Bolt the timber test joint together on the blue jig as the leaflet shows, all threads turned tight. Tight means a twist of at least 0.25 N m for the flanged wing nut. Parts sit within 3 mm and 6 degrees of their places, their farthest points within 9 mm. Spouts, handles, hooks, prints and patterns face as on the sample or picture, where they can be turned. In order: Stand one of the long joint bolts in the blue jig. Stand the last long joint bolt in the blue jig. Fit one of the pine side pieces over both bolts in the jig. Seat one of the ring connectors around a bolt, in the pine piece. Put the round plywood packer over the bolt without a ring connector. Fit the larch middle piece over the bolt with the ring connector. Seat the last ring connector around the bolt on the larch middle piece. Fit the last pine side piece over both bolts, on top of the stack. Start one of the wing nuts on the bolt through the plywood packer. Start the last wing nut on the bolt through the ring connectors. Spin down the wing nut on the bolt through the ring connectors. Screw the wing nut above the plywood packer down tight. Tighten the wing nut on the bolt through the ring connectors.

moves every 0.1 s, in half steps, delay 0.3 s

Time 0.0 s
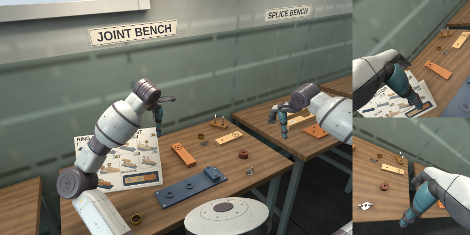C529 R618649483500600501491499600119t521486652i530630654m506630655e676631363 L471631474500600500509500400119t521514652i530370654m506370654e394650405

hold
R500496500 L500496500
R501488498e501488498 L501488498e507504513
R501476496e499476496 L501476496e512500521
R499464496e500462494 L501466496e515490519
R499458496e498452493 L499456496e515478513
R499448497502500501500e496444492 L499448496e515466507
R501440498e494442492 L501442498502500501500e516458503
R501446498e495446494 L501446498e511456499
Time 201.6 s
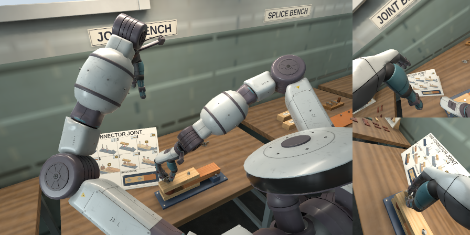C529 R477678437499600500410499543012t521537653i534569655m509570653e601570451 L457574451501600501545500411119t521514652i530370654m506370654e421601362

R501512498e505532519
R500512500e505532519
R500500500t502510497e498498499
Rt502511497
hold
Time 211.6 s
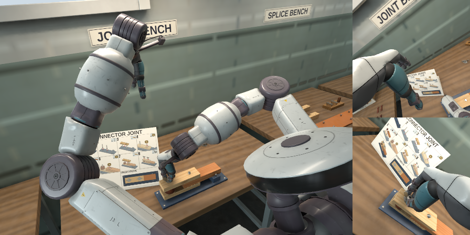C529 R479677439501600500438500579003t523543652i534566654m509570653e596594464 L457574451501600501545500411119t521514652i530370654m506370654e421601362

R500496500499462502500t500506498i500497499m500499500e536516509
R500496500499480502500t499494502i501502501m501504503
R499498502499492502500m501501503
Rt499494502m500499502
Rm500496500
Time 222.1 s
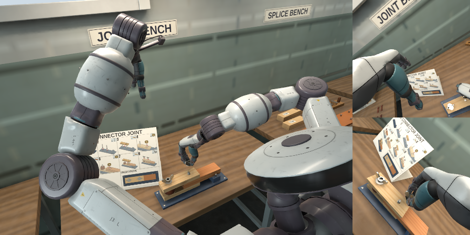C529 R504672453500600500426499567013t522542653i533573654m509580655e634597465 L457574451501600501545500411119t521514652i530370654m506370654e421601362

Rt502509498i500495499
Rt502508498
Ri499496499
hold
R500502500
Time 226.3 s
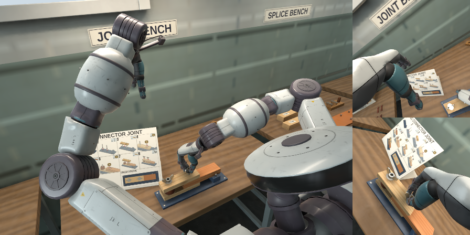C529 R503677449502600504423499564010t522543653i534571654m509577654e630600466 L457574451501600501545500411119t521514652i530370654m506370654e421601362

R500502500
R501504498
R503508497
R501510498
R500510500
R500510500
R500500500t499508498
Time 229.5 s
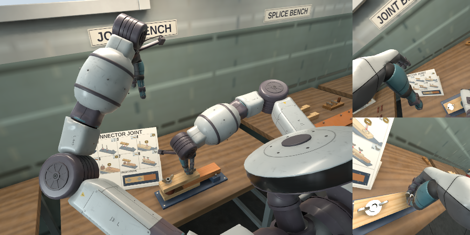C529 R502679449504600500525499597009t521544653i533570653m509577654e596598465 L457574451501600501545500411119t521514652i530370654m506370654e421601362

R500498500e497490495
Re499478492
R500498500
hold
hold
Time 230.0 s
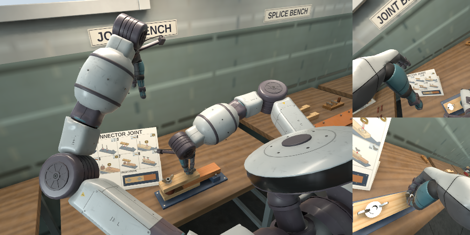C529 R502679449505600499527500596009t521544653i533570653m509577654e595598465 L457574451501600501545500411119t521514652i530370654m506370654e421601362

hold
R500498500502480501500
R500496500504460501500t501511497m500490496
R501496498504446501500e552494506
R501496498504440501500
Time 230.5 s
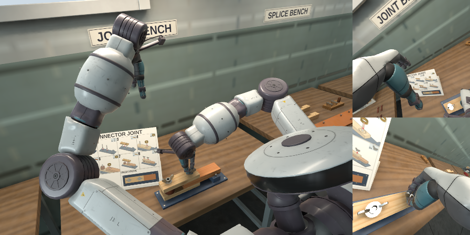C529 R502678449505600499526500597009t521544653i533570653m509577654e595596464 L457574451501600501545500411119t521514652i530370654m506370654e421601362

R501496498504436501500e567500506
R501498498504434501500
R501498498506434499500e577506506
R503498497506436499500
R501498496504442498500
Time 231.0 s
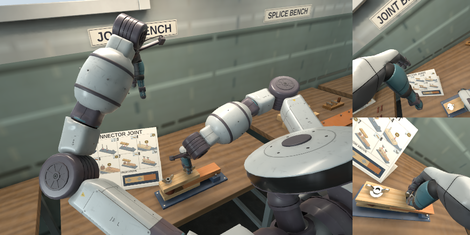C529 R502678449504600506476495597009t522543653i533570653m509577654e607595466 L457574451501600501545500411119t521514652i530370654m506370654e421601362

R500500497504454498500t499512496i499498500m499491496e550512502
R500500500503472500500
hold
R500498500
hold
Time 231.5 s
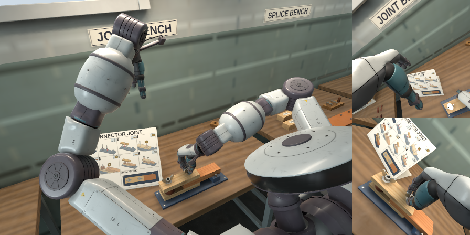C529 R502677449502599512433492574009t522544653i533571654m509577654e622598467 L457574451501600501545500411119t521514652i530370654m506370654e421601362

R500500500
R500502500497500503500
R502506501495500506500
R502508501
R501510498
R501510498
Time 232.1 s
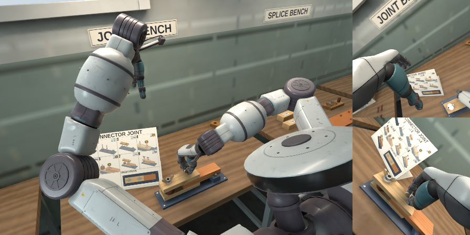C529 R502677448501599512431492572009t522544653i533571654m509576654e624599467 L457574451501600501545500411119t521514652i530370654m506370654e421601362

R498500499
R500498500
hold
hold
Rt498511497i500497499
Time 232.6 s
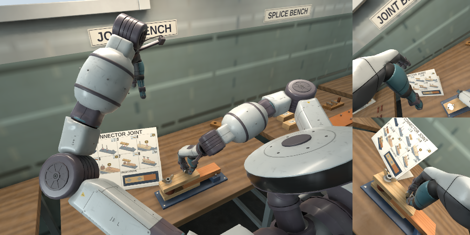C529 R502678448499599510432492573009t522544653i533571654m509577654e626601467 L457574451501600501545500411119t521514652i530370654m506370654e421601362

hold
hold
R500490500
R500480500
R500472500
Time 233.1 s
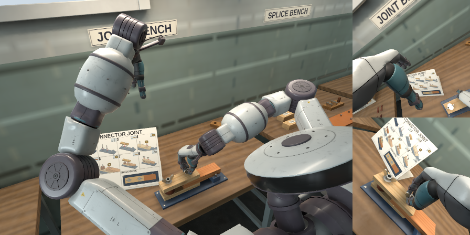C529 R502678449499600510432492573009t522543653i533570654m509577654e626601467 L457574451501600501545500411119t521514652i530370654m506370654e421601362

R500474500
R500482500
R500492500
hold
hold
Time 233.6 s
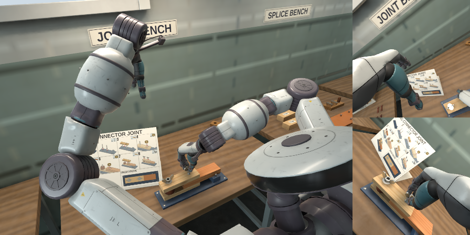C529 R502674448499600510432492573009t522543653i533570654m509577654e627599466 L457574451501600501545500411119t521514652i530370654m506370654e421601362

R500502500
R500504500502500501500
R500508500
R500510500502500501500
R501512498500500503500
R501512498e500502500
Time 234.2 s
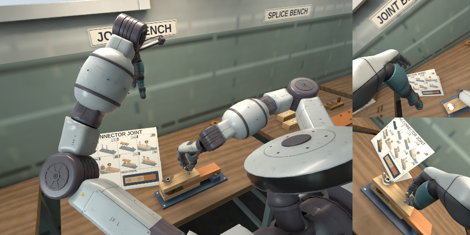C529 R502673448499599510432492573009t522543653i533570654m509577654e627599466 L457574451501600501545500411119t521514652i530370654m506370654e421601362

R502510501502500501500
R500510500503500503500
R501512498
R503512500
R502512501
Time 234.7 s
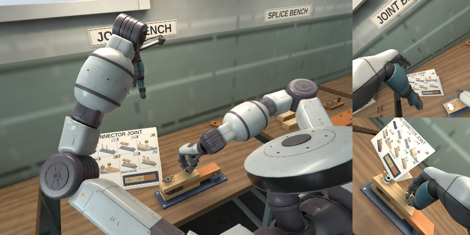C529 R502676449497599511432490572009t522543653i533570654m509577654e627600467 L457574451501600501545500411119t521514652i530370654m506370654e421601362

R500512500
R500500500
R500498500
hold
hold
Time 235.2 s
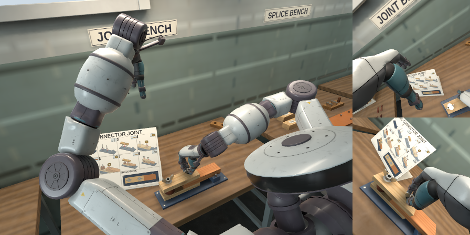C529 R503679448496599512432488572009t522543653i533570654m509577654e627602468 L457574451501600501545500411119t521514652i530370654m506370654e421601362

hold
hold
R500500500498498499500
R499496502492490494500
R499492502486484489500
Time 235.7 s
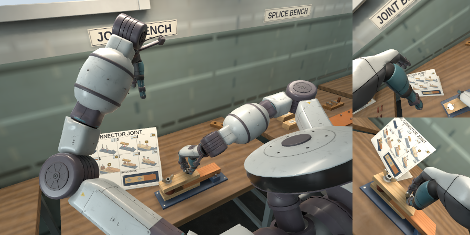C529 R503678448496599512432489572009t522543653i533570654m509577654e627602467 L457574451501600501545500411119t521514652i530370654m506370654e421601362

R499492502489486491500
R498496499
hold
hold
hold
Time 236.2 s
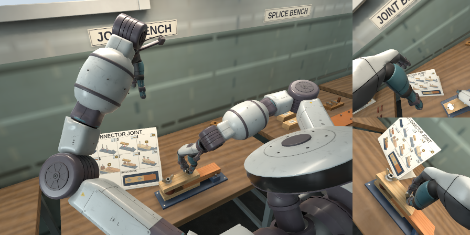C529 R503677449501600505426497567009t522543653i533570654m509577654e629601467 L457574451501600501545500411119t521514652i530370654m506370654e421601362

R502502501
R502504501
R501508498
R501508498
R500510500
R499508502
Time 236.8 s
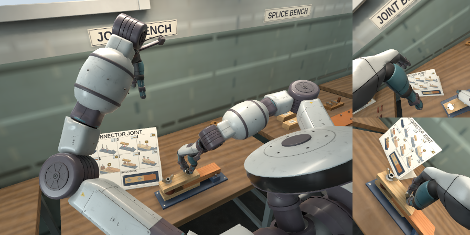C529 R503678448501600505425497567009t522543653i533570654m509577654e629602467 L457574451501600501545500411119t521514652i530370654m506370654e421601362

R500510500
R500510500
R500498500
R502498501
hold
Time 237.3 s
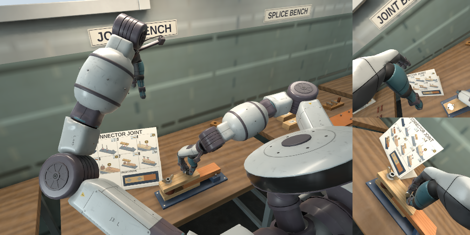C529 R502680448501600505425497567009t522543653i533570654m509577654e629603468 L457574451501600501545500411119t521514652i530370654m506370654e421601362

hold
hold
hold
R500502500500508500500
R500502500500526500500
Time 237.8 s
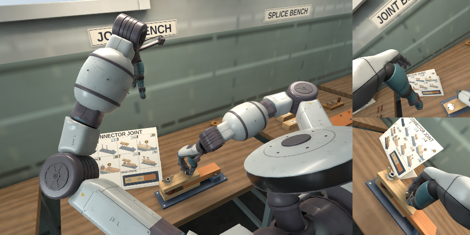C529 R503679448501600505425497567009t522543653i533570654m509577654e629603468 L457574451501600500545500411119t521514652i530370654m506370654e421601362

R497502500500540500500
R497502500501546498500
R497504500501546498500
R497502500501546498500
R497502503501546498500
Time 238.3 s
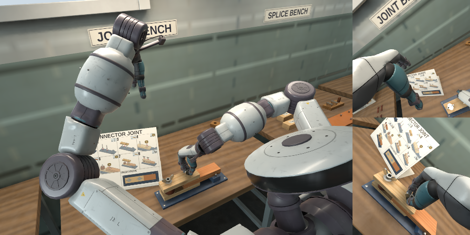C529 R503679448501600505437497577009t521543653i533570654m509577654e624602468 L457574451501600500545500411119t521514652i530370654m506370654e421601362

R497502503501548498500
R497502503501546498500
R499502502500546497500
R499502502500546497500
R499502502501546498500
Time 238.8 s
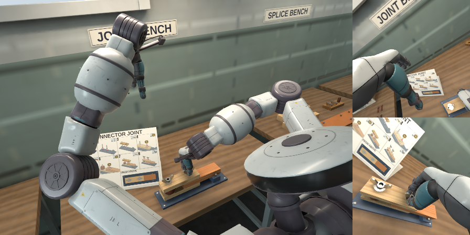C529 R502680449503600504473497596009t521543653i533570654m509577654e610601468 L457574451501600500545500411119t521514652i530370654m506370654e421601362

R499502504501546498500
R499502504501546498500
R499502502500538500500
R500502500500522500500
hold
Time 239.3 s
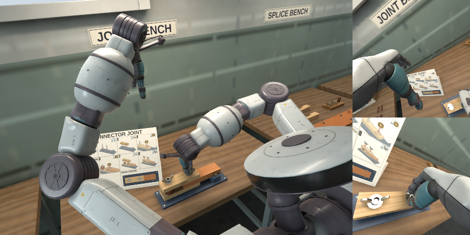C529 R502680449505600502514497599009t521543653i533570654m509577654e597602467 L457574451501600501545500411119t521514652i530370654m506370654e421601362

R502502501
hold
R500498500
Re499484494
R500498500
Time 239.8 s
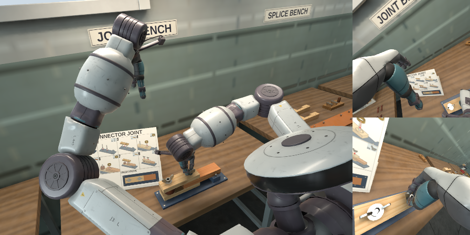C529 R502680449505600501531497595009t521543653i533570654m509577654e593603466 L457574451501600501545500411119t521514652i530370654m506370654e421601362

hold
R500498500
Rt500513496i500499500e501492498
hold
hold
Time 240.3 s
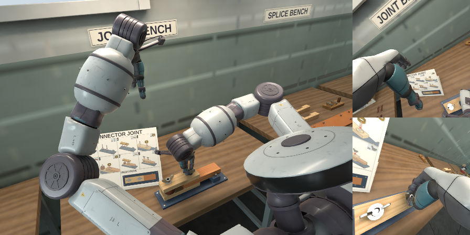C529 R501679449505600501531497595009t521543653i533570654m509577654e592601466 L457574451501600501545500411119t521514652i530370654m506370654e421601362

R500500500t500507498i500499500m500495498e498490496
Rt500501500i500500499m500499500e496480492
Rt500499500i500501500m500501500e496472489
R501498498e500472490
Rt500499499i500502500m500501499e501480493
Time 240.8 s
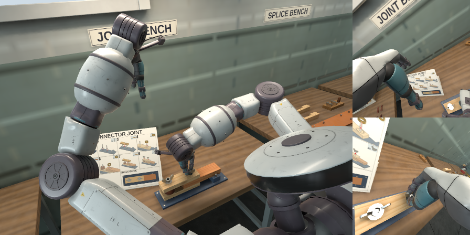C529 R501680449505600501531498595009t521543653i534570654m509577654e592600465 L457574451501600501545500411119t521514652i530370654m506370654e421601362

R500498500t500499500
Rt500495500i500505500m500504500
Rt500491500i500511500m500508500
Rt500490500i500512501m500509501
hold
